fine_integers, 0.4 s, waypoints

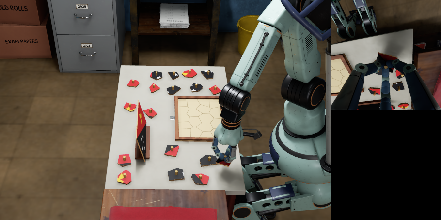R 271 213 68, 1 0 -100, 65 76 1, 4, tips 0 -10 146, 9 5 146, -9 5 146. Base. Camera 486 1253 1178, -1 -75 -66, -100 0 1
27100,21331,6798,10805,29444,72,395,0,-1021,14617,879,484,14635,-851,460,14631,0,0,0

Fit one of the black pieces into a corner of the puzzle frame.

30205,17084,6818,19571,24529,69,0,0,204,13974,-763,-388,13613,693,-398,13602,-19,18,-2
